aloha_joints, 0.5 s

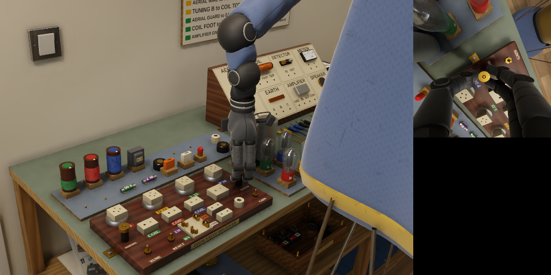R joints 89 30 -120 124 -66 -17 36, 521 -115 62, -1 -2 -100, -82 57 -1, 11, tips 0 -17 176, 15 18 177, -15 16 177. Torso joints 849. Base. Camera -166 665 670, 65 -62 -44, -68 -73 4
[1.552, 0.518, -2.100, 2.172, -1.151, -0.302, 0.629, 0.07, 0.000, -0.017, 0.176, 0.015, 0.018, 0.177, -0.015, 0.016, 0.177, 0.849, 0.000, 0.000, 0.000]

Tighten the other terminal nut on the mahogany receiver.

[1.539, 0.522, -2.088, 2.171, -1.166, -0.308, 0.882, 0.00, 0.000, -0.003, 0.170, 0.015, 0.006, 0.173, -0.015, 0.006, 0.173, 0.852, 0.000, 0.000, 0.000]
